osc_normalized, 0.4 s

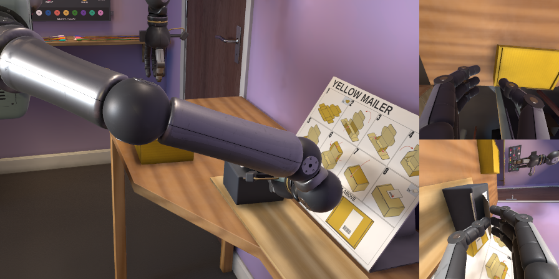R 611 -323 935, 7 96 -26, 2 25 97, 0, tips 0 -6 144, 23 10 146, 0 8 146, -23 8 146. L 487 229 1003, 0 0 -100, -5 -100 0, 35, tips 0 27 145, 23 -25 146, 0 -26 146, -23 -26 146. Base. Camera 159 -1180 1386, 31 87 -38, 95 -32 5

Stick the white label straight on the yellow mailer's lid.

[0.006, 0.051, 0.266, 0.140, 0.001, -0.001, 1.00, 0.000, -0.025, 0.005, 0.000, 0.000, 0.000, 0.000, -0.001, -0.001, 0.000, 0.009, 0.007, 0.000, 0.000, 0.000, 0.000, 0.000, 0.000, 0.44, 0.000, 0.000, 0.000, 0.000, 0.000, 0.000, 0.000, 0.000, 0.000, 0.000, 0.000, 0.000, 0.000, 0.000, 0.000]
